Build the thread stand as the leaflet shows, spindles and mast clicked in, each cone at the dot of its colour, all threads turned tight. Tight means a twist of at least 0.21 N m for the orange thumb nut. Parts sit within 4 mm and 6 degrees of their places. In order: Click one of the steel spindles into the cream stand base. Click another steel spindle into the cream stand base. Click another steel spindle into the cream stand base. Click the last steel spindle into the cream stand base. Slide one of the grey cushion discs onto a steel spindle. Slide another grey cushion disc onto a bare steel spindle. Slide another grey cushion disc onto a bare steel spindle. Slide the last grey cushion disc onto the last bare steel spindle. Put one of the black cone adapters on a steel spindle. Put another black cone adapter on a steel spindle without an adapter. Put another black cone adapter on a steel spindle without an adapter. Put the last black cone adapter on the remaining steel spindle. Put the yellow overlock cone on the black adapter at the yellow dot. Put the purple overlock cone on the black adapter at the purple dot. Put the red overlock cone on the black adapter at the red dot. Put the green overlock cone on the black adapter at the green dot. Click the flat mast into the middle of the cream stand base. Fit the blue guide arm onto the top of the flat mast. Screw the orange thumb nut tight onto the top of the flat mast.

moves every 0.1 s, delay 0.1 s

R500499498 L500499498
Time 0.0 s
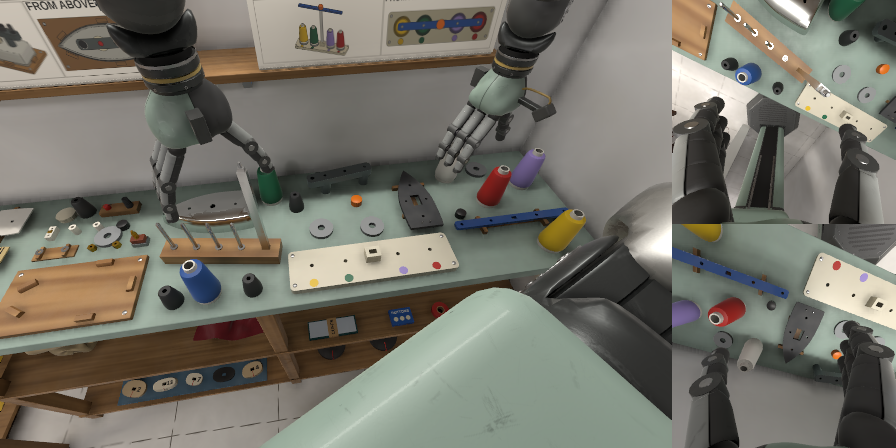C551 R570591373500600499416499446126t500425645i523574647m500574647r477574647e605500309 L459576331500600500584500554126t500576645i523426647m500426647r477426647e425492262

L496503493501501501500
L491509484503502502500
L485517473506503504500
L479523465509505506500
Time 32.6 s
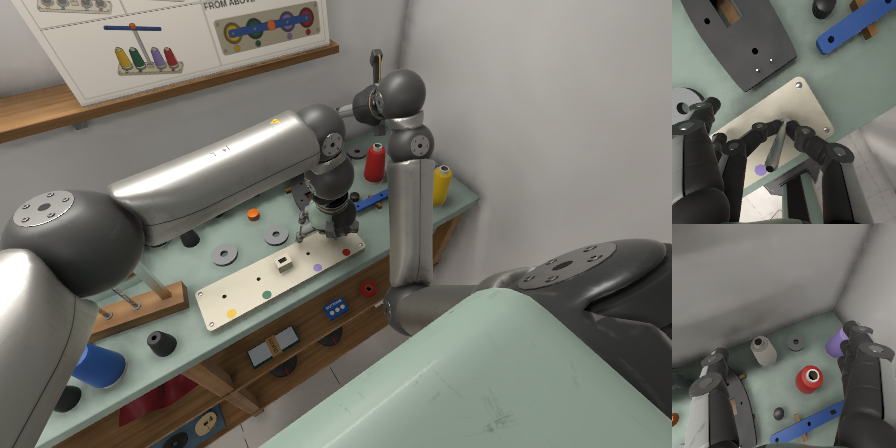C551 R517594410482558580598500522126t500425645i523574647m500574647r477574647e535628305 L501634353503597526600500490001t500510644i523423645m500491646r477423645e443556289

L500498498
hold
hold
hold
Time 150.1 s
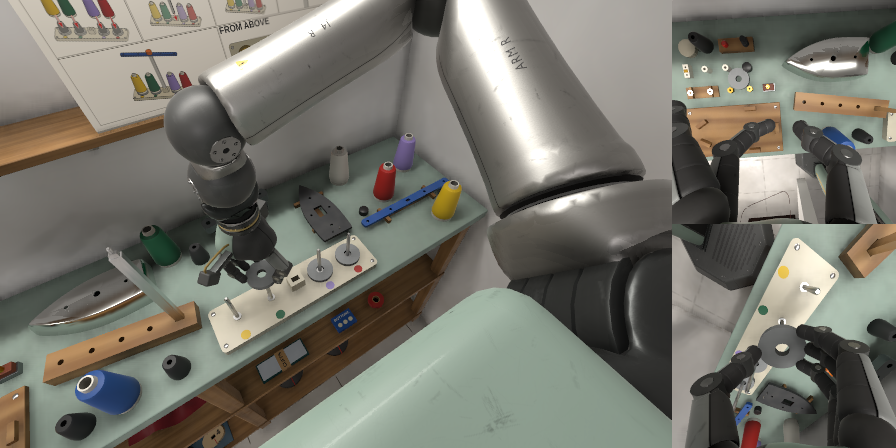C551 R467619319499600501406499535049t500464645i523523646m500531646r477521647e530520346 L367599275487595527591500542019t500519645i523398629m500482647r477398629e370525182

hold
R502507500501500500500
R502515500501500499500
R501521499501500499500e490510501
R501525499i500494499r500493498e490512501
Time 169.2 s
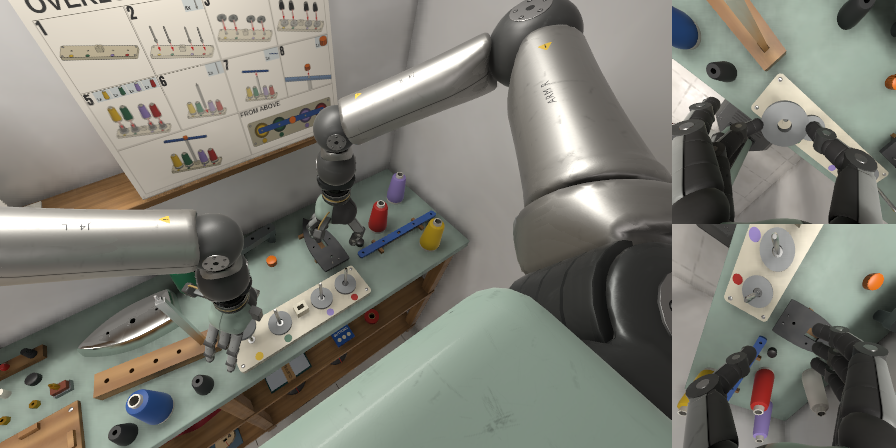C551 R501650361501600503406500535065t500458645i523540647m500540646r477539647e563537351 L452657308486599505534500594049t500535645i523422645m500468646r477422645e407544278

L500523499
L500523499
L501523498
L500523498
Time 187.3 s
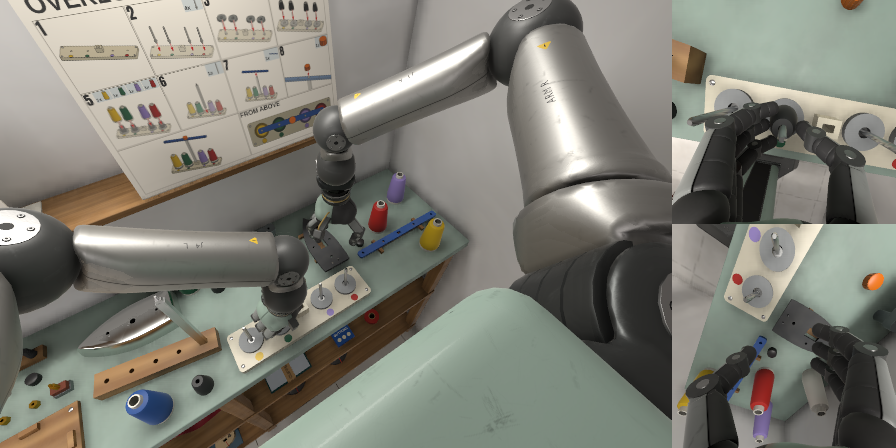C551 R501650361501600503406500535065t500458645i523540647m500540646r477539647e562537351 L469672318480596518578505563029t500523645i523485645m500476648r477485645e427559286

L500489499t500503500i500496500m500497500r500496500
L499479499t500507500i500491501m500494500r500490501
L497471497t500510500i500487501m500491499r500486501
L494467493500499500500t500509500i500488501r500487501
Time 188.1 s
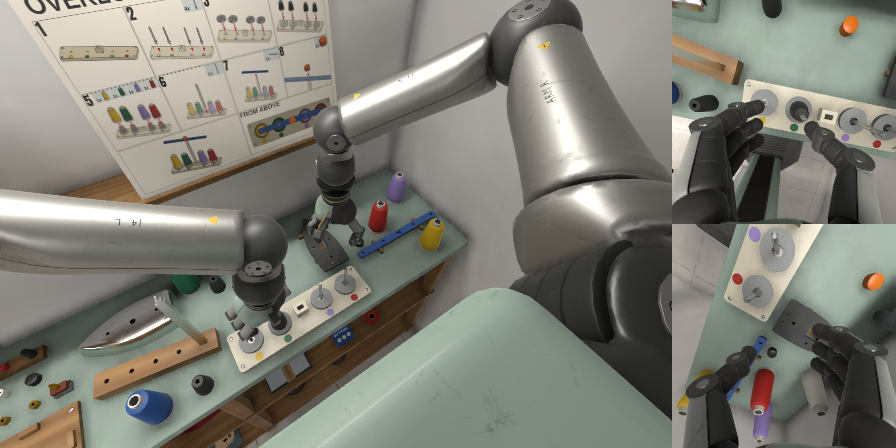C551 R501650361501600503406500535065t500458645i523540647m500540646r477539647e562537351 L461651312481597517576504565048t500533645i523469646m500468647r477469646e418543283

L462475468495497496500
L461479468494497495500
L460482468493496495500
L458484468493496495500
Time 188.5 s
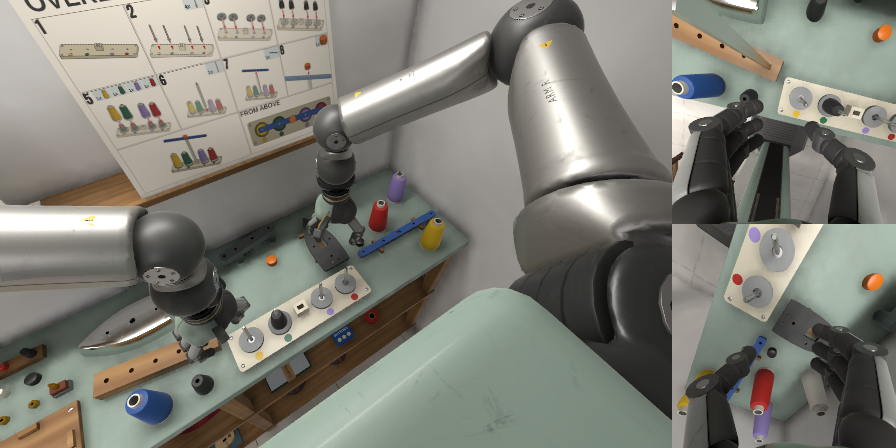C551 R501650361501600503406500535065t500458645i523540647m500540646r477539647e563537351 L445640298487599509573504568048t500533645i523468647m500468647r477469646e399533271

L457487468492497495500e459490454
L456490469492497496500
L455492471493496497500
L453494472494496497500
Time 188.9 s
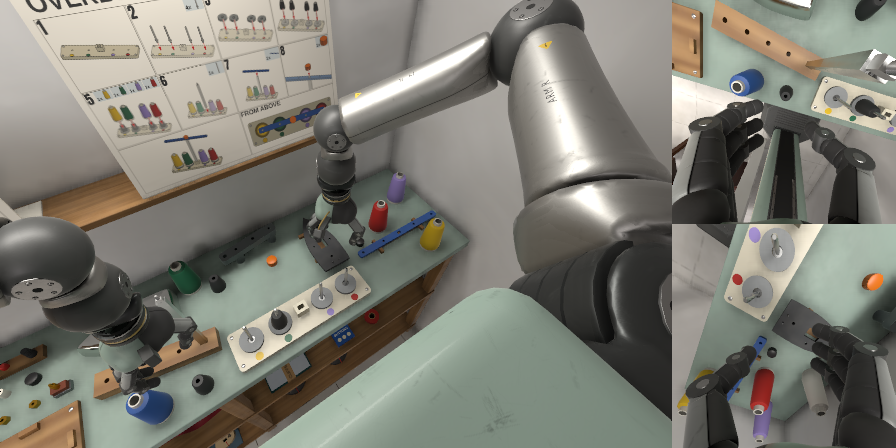C551 R501650361501600503406500535065t500458645i523540647m500540646r477539647e563537351 L427635285493600498570506571048t500533645i523468647m500468647r477469646e381530251

L453498475496496498500
L452501477497496499500e482503458
L450503480498497501500e486502461
L449504483500497502500e490504465
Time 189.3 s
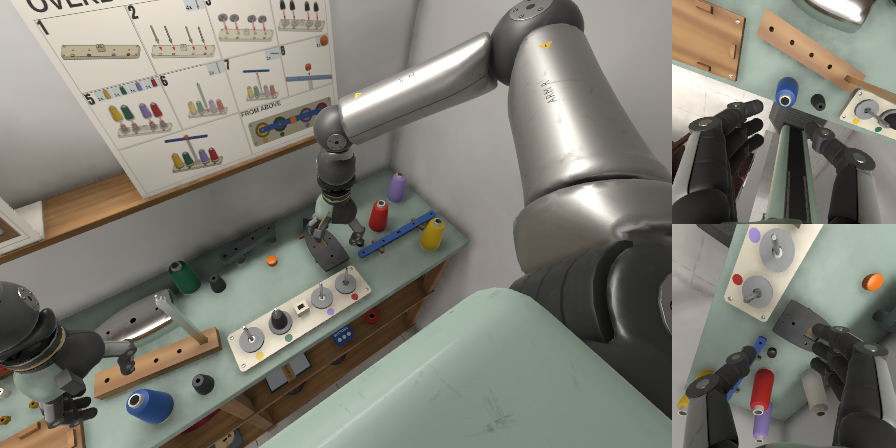C551 R502650361501600503406500535065t500458645i523540647m500540646r477539647e563537351 L406635275496600492566508575048t500533645i523468647m500468647r477469646e370530230

L450507486501496504500
L449509488503496505500
L450510492505497506500
L449511495507497508500
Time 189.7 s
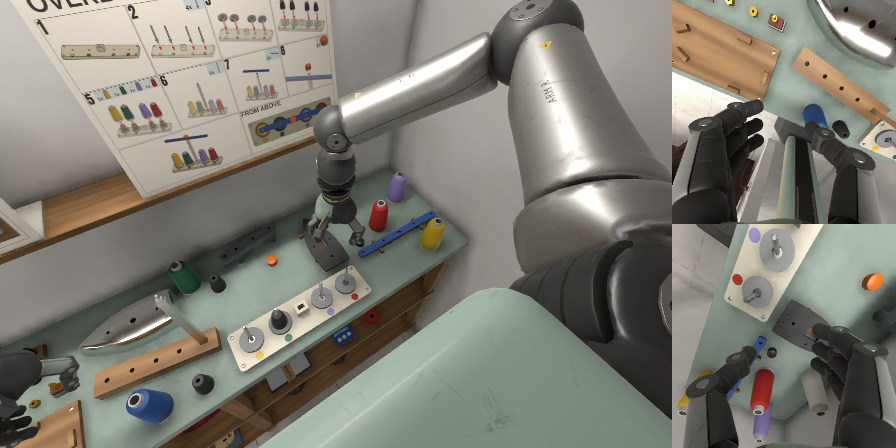C551 R502650361501600503406500535065t500458645i523540647m500540646r477539647e563537351 L383638270491599495561509578048t500533645i523468647m500468647r477469646e366533214

L450512498509496509500
L450513501510496510500e496521472
L450513504511497510500e497526473
L450514505512497511500e499522476
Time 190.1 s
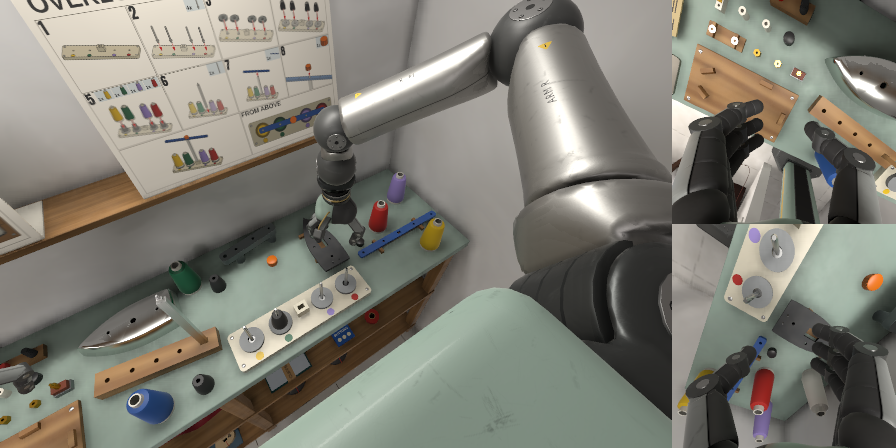C551 R502650361501600503406500535065t500458645i523540647m500540646r477539647e563537351 L361644270479598506556507582048t500533645i523468647m500468647r477469646e364540201

L451514507513497511500
L451514509513497511500
L451514511513496511500e500519488
L453515512512497510500
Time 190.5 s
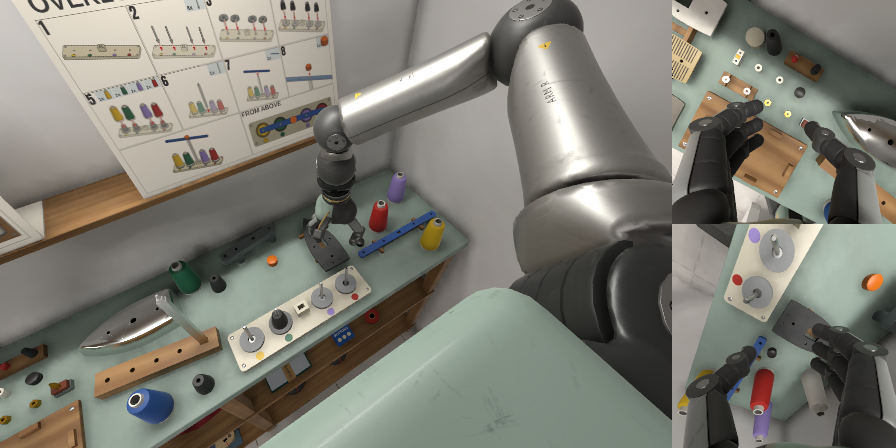C551 R502650361501600503406500535065t500458645i523540647m500540646r477539647e563537352 L336651274462590523551499586048t500533645i523468647m500468647r477469646e364550191

L452516513512497509500
L452516515511497509500
L454517516509498508500
L456518517508498506500
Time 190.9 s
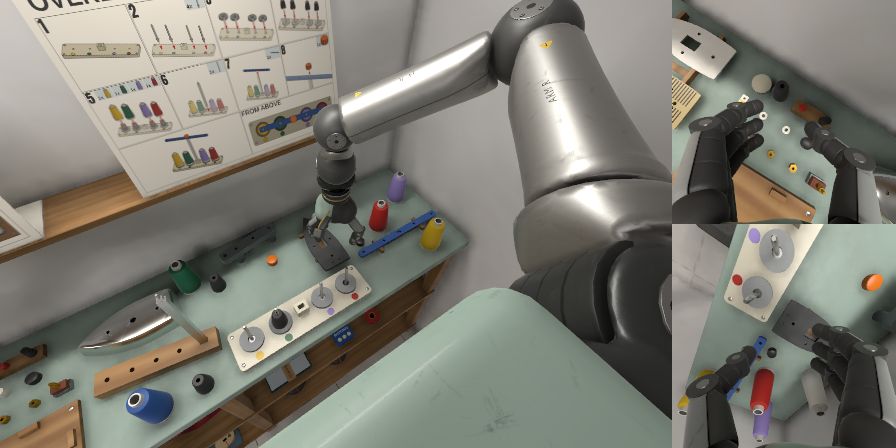C551 R502649361501600503406500535065t500458645i523540647m500540646r477539647e563537352 L317658279452581532548494588048t500533645i523468647m500468647r477469646e364554192

L465518516506498504500
L475517514504499503500
L487511511
L496505506502500501500
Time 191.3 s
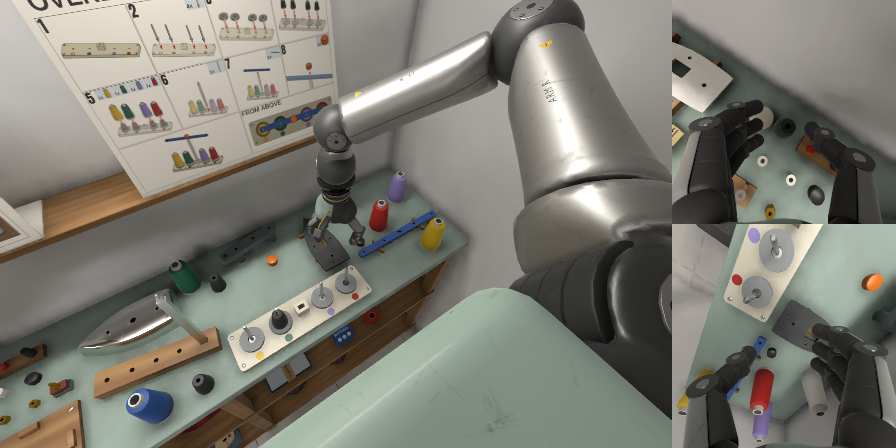C551 R502649361501600503406500535065t500458645i523540647m500540646r477539647e563537351 L302666284447577536547491588048t500533645i523468647m500468647r477469646e364560202

hold
hold
hold
hold
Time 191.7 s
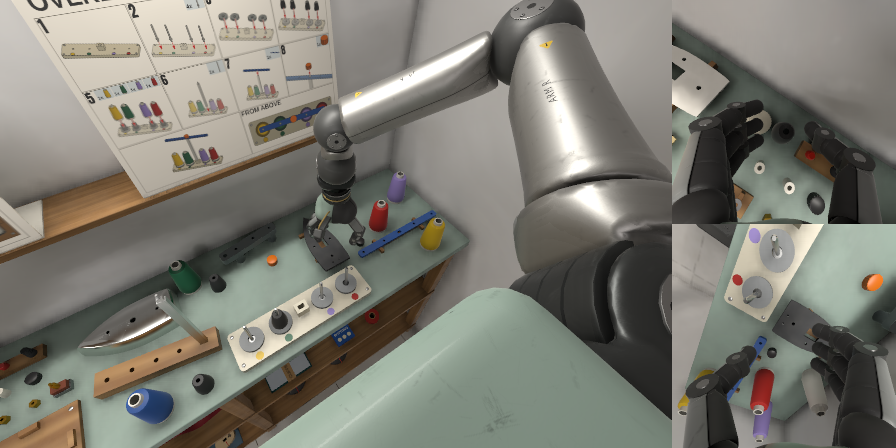C551 R502649361501600503406500535065t500458645i523540647m500540646r477539647e563537351 L301666285446576537547490588048t500533645i523468647m500468647r477469646e364562204

hold
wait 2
L503498501
hold
hold
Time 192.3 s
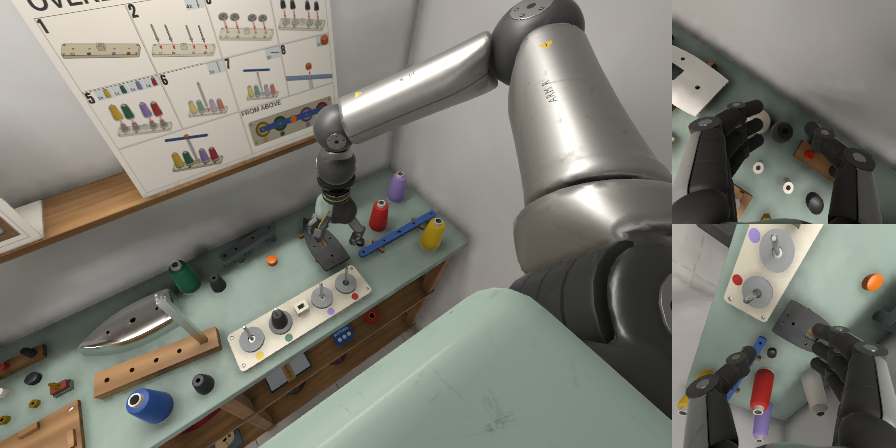C551 R502649361501600503406500535065t500458645i523540647m500540646r477539647e563537351 L302666286446576537547490588048t500533645i523468647m500468647r477469646e364562204

hold
L502505501497500498500
L503511502494500496500
L503514503493500496500
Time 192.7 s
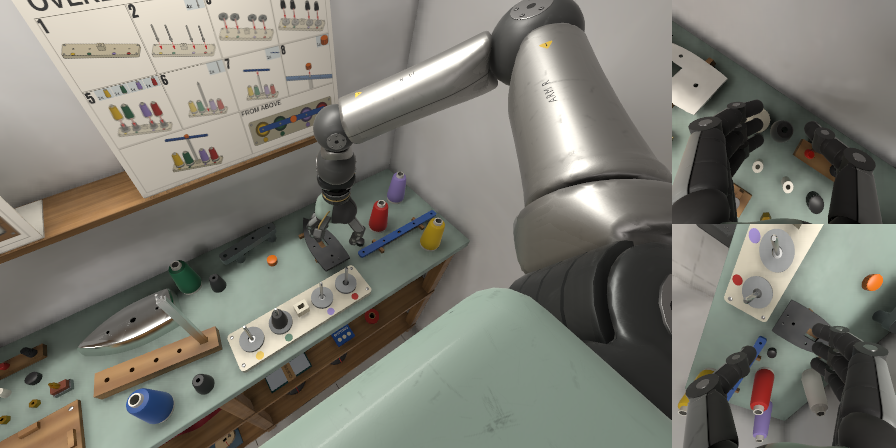C551 R502649361501600503406500535065t500458645i523540647m500540646r477539647e563537352 L302669286449579534546492588048t500533645i523468647m500468647r477469646e364563208

L503514502493499496500t500498500i500502500m500502500r500501500
L503513501493499496500t500495500i500506500m500505500r500505500
L501510501494500496500t500491500i500509500m500509500r500508500
L501510500495500497500t500489500i500511500m500511500r500511500
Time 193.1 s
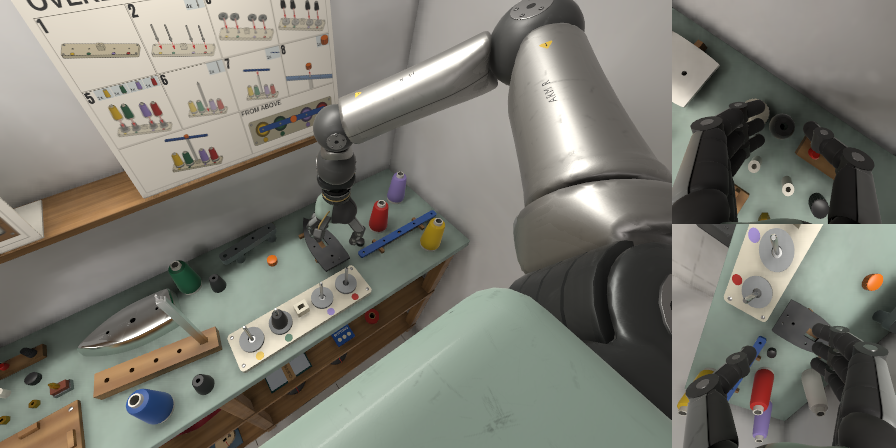C551 R502649361501600503406500535065t500458645i523540647m500540646r477539647e563537351 L303675287453584526546498589043t500531645i523471647m500471647r477471646e365565214

L501509500496500498500t500490500i500506500m500510500r500510500
L502505499t500495500i500506500m500505500r500505500
Lt500499500i500501500m500501500r500499500
L501500499t500496498i500502499m500503498r500500499
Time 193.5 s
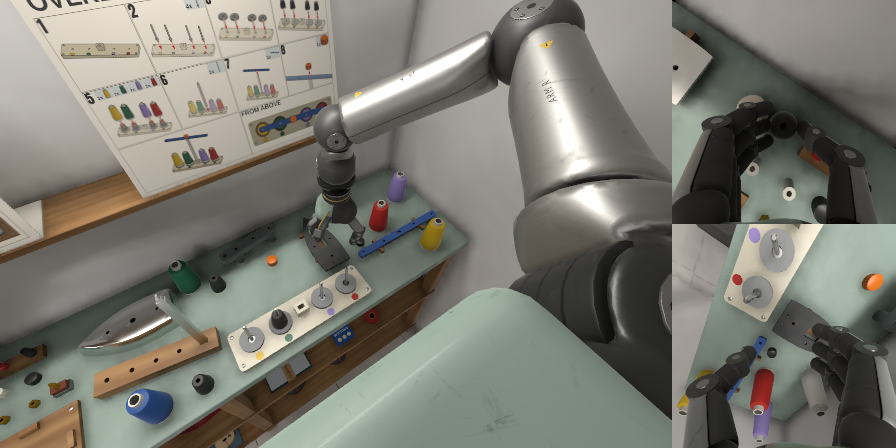C551 R502649361501600503406500535065t500458645i523540647m500540646r477539647e563537351 L303678287455587523546500589028t500523645i523480647m500478647r477481646e366567220

Lt500492497i500503498m500505498r500502499
Lt500490497i500504499m500507498r500504499
Lt500492497i500503499
Lt500492498
Li500502500m500509498r500502500
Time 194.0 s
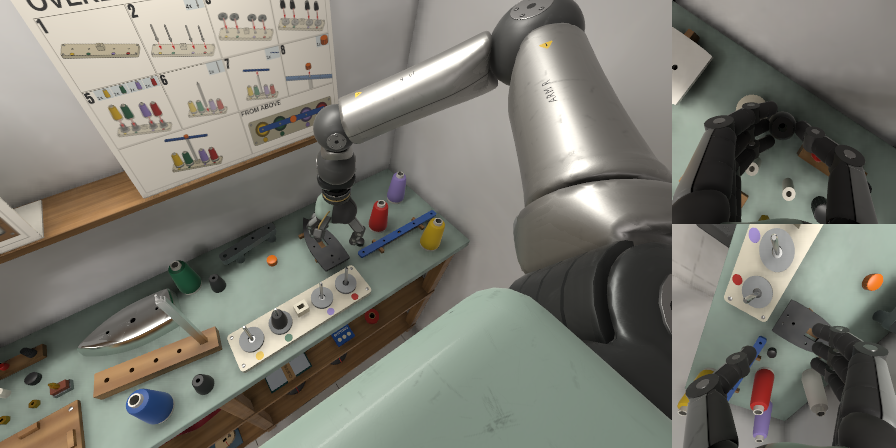C551 R502649361501600503406500535065t500458645i523540647m500540646r477539647e563537351 L303678287455587523546500589026t500521644i523484645m500477647r477483645e366567220

Li500501500m500510498
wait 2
L501496499502500501500
L501491499505500502500
L501488499506500503500
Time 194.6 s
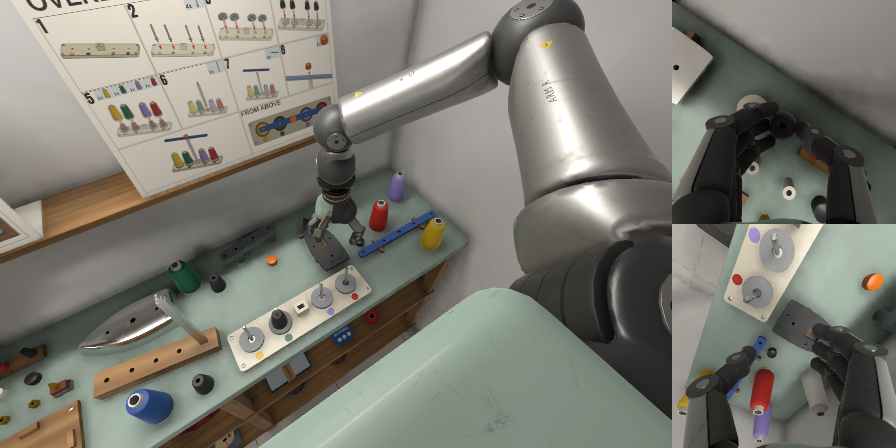C551 R502650361501600503406500535065t500458645i523540647m500540646r477539647e563537351 L303677287454586524546499589026t500521645i523485645m500477647r477484646e366567219

L501487498506500504500
L503485497506500504500
L503482497507500504500t500492498i500501500m500511497r500502499e497491483
L503482498507500504500
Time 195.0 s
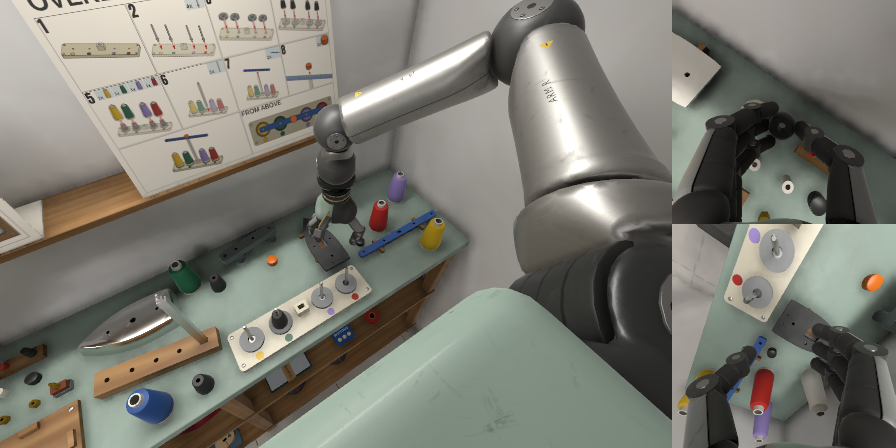C551 R502649361501600503406500535065t500458645i523540647m500540646r477539647e563537351 L303672286450581531546494589026t500521645i523485645m500476647r477484646e365564211

L504484498506501504500
L515488500503502503500
L528489504500503501500
L541486509497506500500
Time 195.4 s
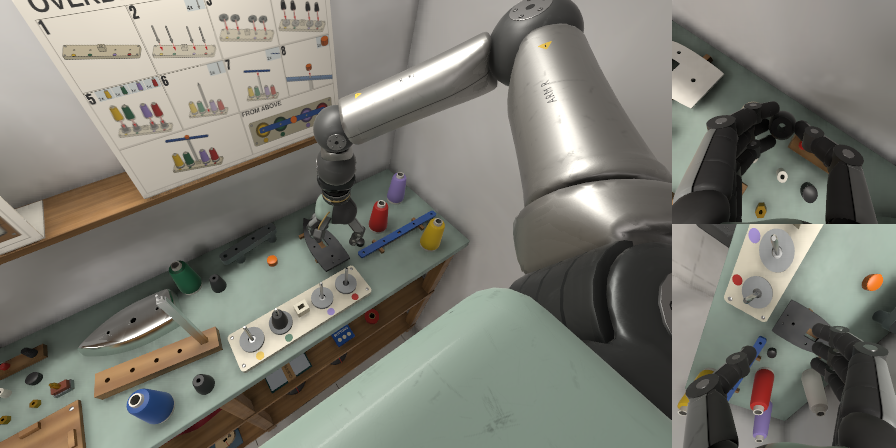C551 R502650361501600503406500535065t500458645i523540647m500540646r477539647e563537352 L308666287447576537548490587026t500520645i523486645m500476647r477484645e364561204

L549482511495508500500
L553480510494509501500
L553481509493509501500
L552482508492510501500e500488512
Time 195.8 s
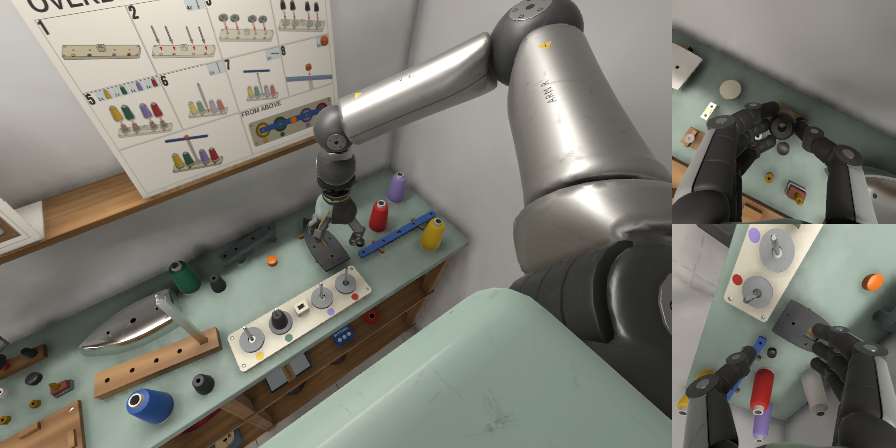C551 R502650361501600503406500535065t500458645i523540647m500540646r477539647e563537351 L328659291451578538558497582026t500520645i523486645m500476647r477484645e363557200

L553483507491511501500
L554485504490511500500
L554487501490511500500
L555488499491511500500
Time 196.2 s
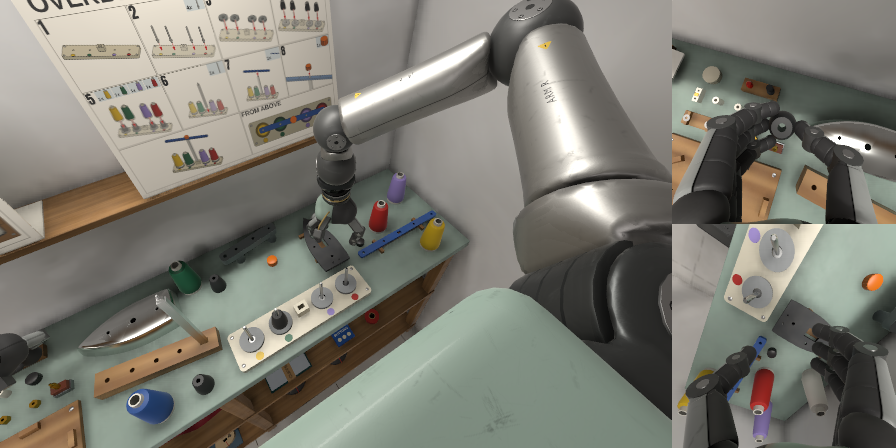C551 R502650361501600503406500535065t500458645i523540647m500540646r477539647e563537351 L351652293456583535570508571026t500520645i523486645m500476647r477484645e363552204

L555491497492511499500m500512496r500501500
L556493495493511499500e503491528
L555495494494511498500e504492527
L555497493495512498500
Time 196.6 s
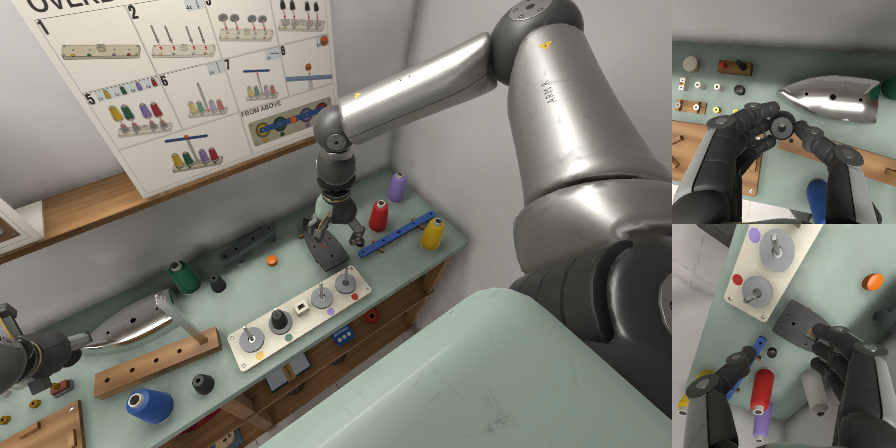C551 R502650361501600503406500535065t500458645i523540647m500540646r477539647e563537351 L378649292463587533582514555026t500521645i523486645m500477647r477484645e364548216

L555498493496512497500
L555499493498511497500
L555500494500511497500
L555500496502511497500
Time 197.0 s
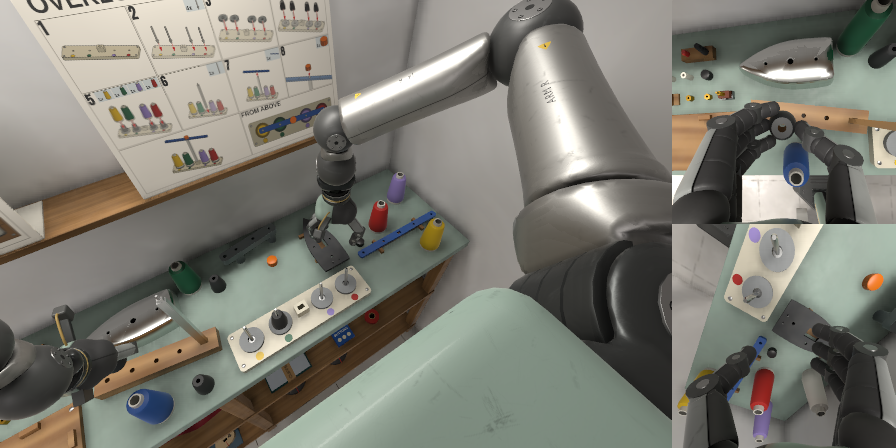C551 R502650361501600503406500535065t500458645i523540647m500540646r477539647e563537351 L399648289471589535590513541026t500521645i523486645m500477647r477484645e366548224

L555500498503510497500
L554500502504510497500e516505537
L555499507504510497500
L552497514504509497500
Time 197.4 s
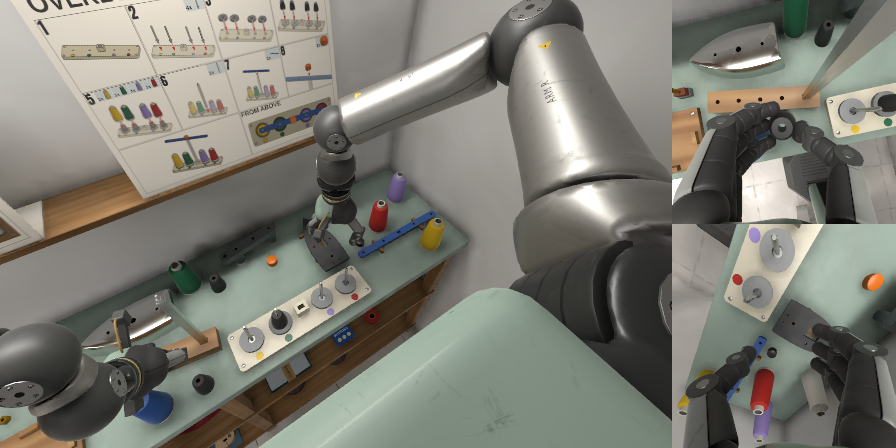C551 R502650361501600503406500535065t500458645i523540647m500540646r477539647e563537351 L422649290481588543596507527026t500521645i523486645m500477647r477484645e371551238

L552497519504508497500
L549498525504507498500
L545498529503505499500
L538500527502502499500
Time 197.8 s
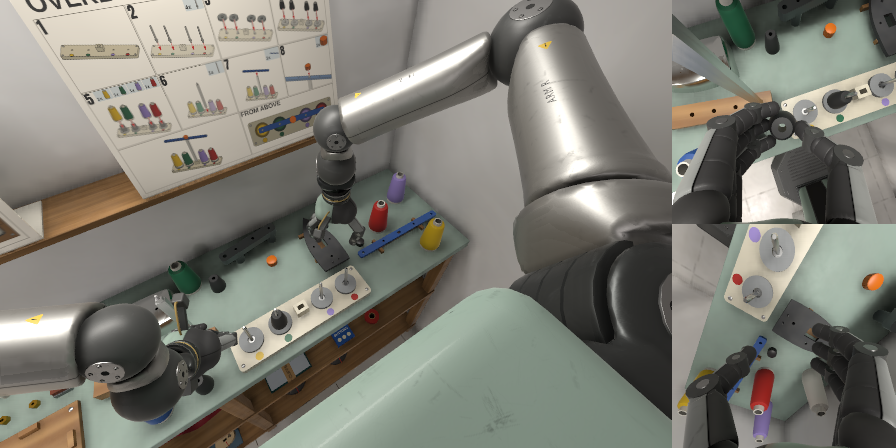C551 R501650361501600503406500535065t500458645i523540647m500540646r477539647e563537351 L444648300489586550599503516026t500521645i523486645m500477647r477484645e383554258

L527503522
L515504513
L505504504
hold
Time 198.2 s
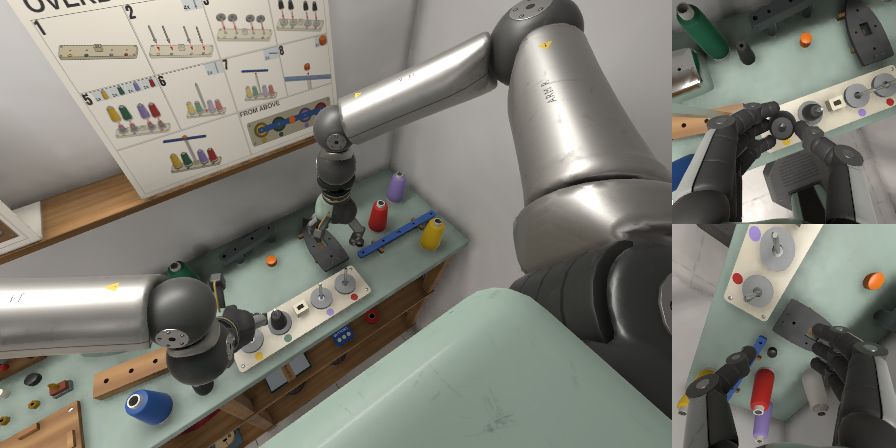C551 R501650361501600503406500535065t500458645i523540647m500540646r477539647e562537351 L454649308490586550599502516026t500521645i523486645m500477647r477484645e394556269

hold
hold
hold
hold
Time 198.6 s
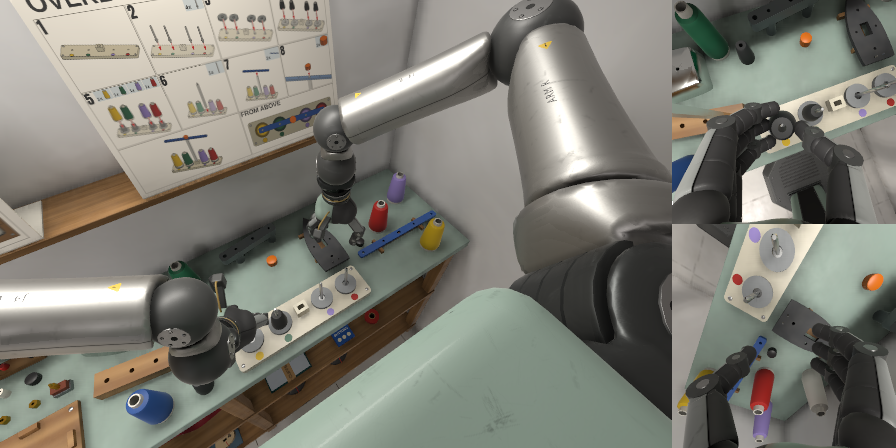C551 R501650361501600503406500535065t500458645i523540647m500540646r477539647e563537351 L454650308490586551599502516026t500521645i523486645m500477647r477484645e394557269

hold
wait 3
L499500498
hold
hold
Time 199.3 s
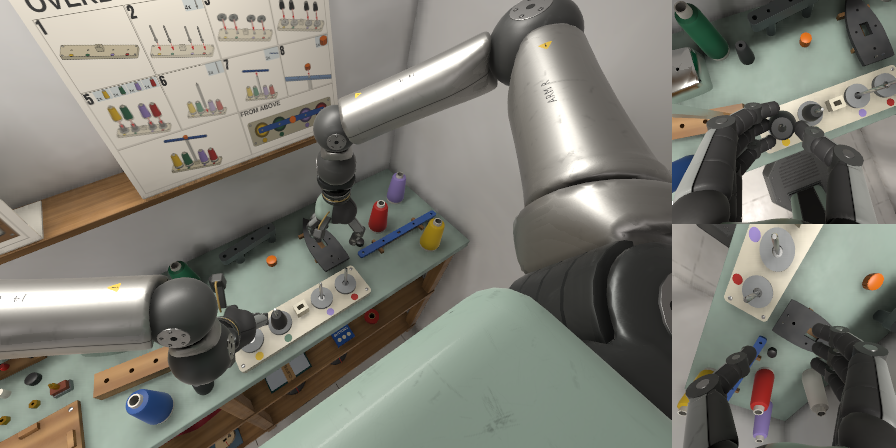C551 R501650361501600503406500535065t500458645i523540647m500540646r477539647e563537351 L454650308490586551599502516026t500521645i523486645m500477647r477484645e394557269

L500499498
hold
L500499498
L499501498499500500500
L497504498495500500500
L497507498494500500500
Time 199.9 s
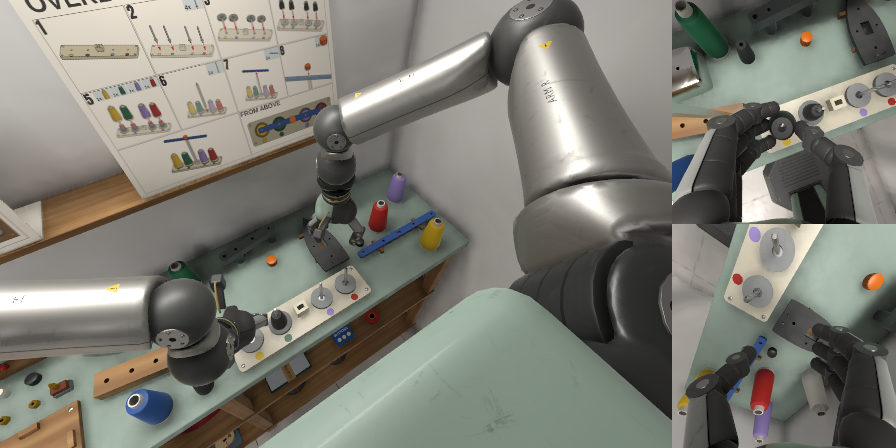C551 R501650361501600503406500535065t500458645i523540647m500540646r477539647e563537351 L454650308490586550599502516026t500521645i523486645m500477647r477484645e394557269

L498508499e499501499
L499509498499500500500
L499510498
L500512498
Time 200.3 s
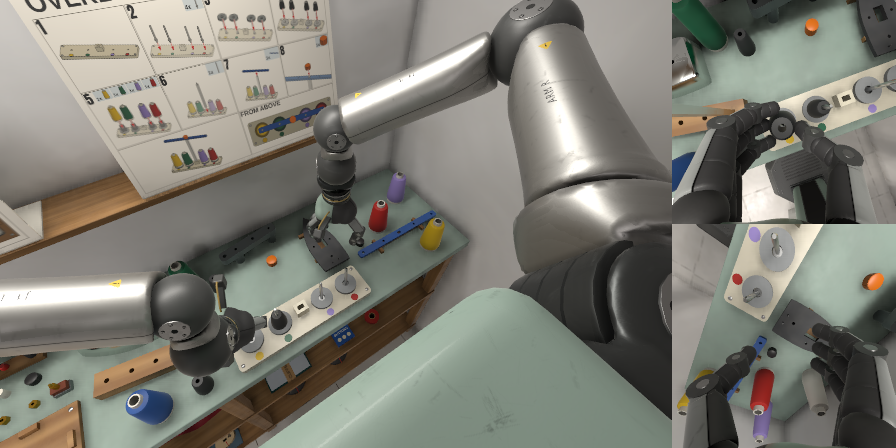C551 R501650361501600503406500535065t500458645i523540647m500540646r477539647e563537351 L453655308490589545599503515026t500521645i523486645m500477647r477484645e393559268

L500515499
L500517499
L500518498
L500518498
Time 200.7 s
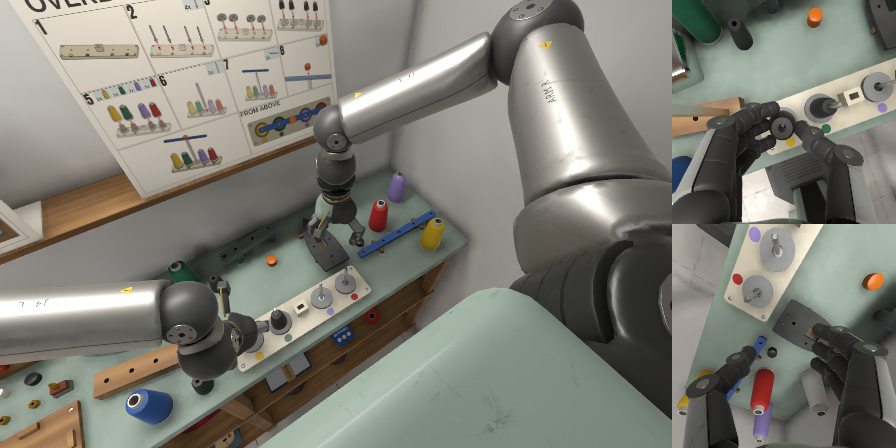C551 R501650361501600503406500535065t500458645i523540647m500540646r477539647e563537351 L453661308490589545599503516026t500521645i523486645m500477647r477484645e393562268

L500517498
L500515498
L500512498
L500509498
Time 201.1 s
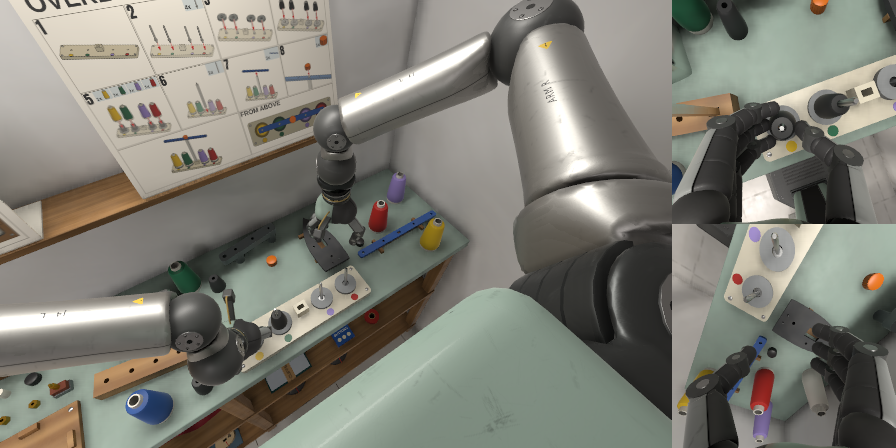C551 R501650361501600503406500535065t500458645i523540647m500540646r477539647e563537351 L453668308490589545599503516026t500521645i523486645m500477647r477484645e393568267

L500507498
L500505499
hold
L500500498
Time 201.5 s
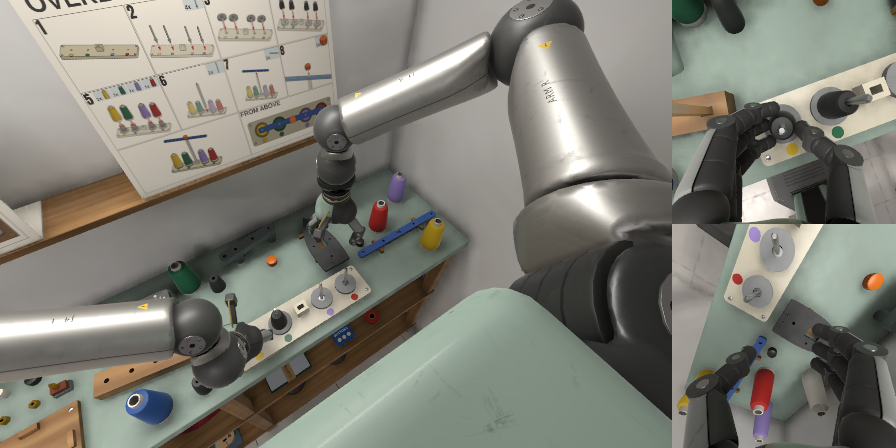C551 R501650361501600503406500535065t500458645i523540647m500540646r477539647e563537351 L453672308490589545599503516026t500521645i523486645m500477647r477484645e394570266

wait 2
Lt500496499m500506499
L500499498t500501500m500501500r500501500
Li500499500m500499500r500499500
L500499499t500501500
Lt500501500i500498500m500499500r500498500
L500497499t500501500i500498500r500498500
